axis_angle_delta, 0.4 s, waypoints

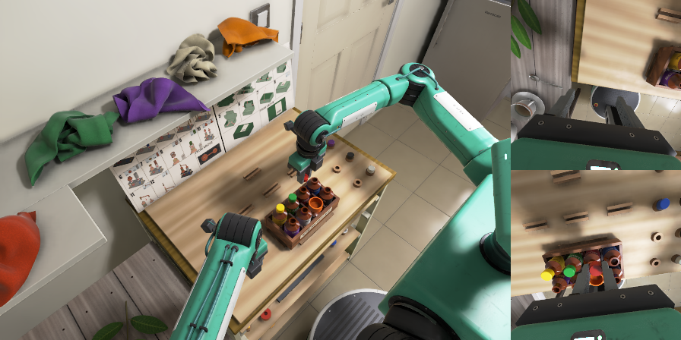R 518 -32 157, 1 -1 -100, 1 -100 1, 23. L 407 306 183, 0 0 -100, 1 -100 0, 80. Base. Camera 163 466 953, 47 -40 -79, -68 -74 -3

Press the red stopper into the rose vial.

right position: -1.2 1.3 -1.0; rotation: 0.75 0.65 -0.07 0.3; gripper: 1.2
left position: 0.0 0.0 0.0
base: 0.0 0.0 0.0
